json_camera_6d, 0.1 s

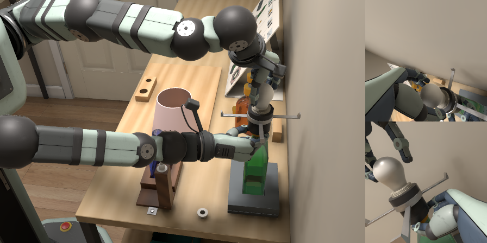R 164 23 831, 67 -33 67, 74 41 -53, 16, tips 13 20 104, 13 57 105, 6 38 53, -9 37 47. L 162 -60 763, 6 77 64, -61 53 -58, 58, tips 13 -4 104, 20 -74 105, 5 -75 105, -8 -34 55. Base. Camera 1545, -5 -77 -64
{"right": {"position": [0.164, 0.023, 0.831], "rotation": [0.094, -0.850, -0.518, 0.740, 0.408, -0.535], "gripper": 0.016, "thumb": [0.013, 0.020, 0.104], "index": [0.013, 0.057, 0.105], "middle": [0.006, 0.038, 0.053], "ring": [-0.009, 0.037, 0.047]}, "left": {"position": [0.162, -0.060, 0.763], "rotation": [0.790, 0.352, -0.502, -0.610, 0.535, -0.585], "gripper": 0.058, "thumb": [0.013, -0.004, 0.104], "index": [0.020, -0.074, 0.105], "middle": [0.005, -0.075, 0.105], "ring": [-0.008, -0.034, 0.055]}, "base": [0.000, 0.000, 0.000]}

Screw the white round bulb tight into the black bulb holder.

{"right": {"position": [0.164, 0.023, 0.831], "rotation": [0.094, -0.850, -0.518, 0.740, 0.407, -0.535], "gripper": 0.001, "thumb": [0.014, 0.044, 0.096], "index": [0.016, 0.034, 0.097], "middle": [0.006, 0.038, 0.053], "ring": [-0.009, 0.037, 0.047]}, "left": {"position": [0.162, -0.059, 0.765], "rotation": [0.789, 0.354, -0.503, -0.611, 0.534, -0.584], "gripper": 0.058, "thumb": [0.013, -0.004, 0.104], "index": [0.020, -0.074, 0.105], "middle": [0.005, -0.075, 0.105], "ring": [-0.008, -0.034, 0.055]}, "base": [0.000, 0.000, 0.000]}
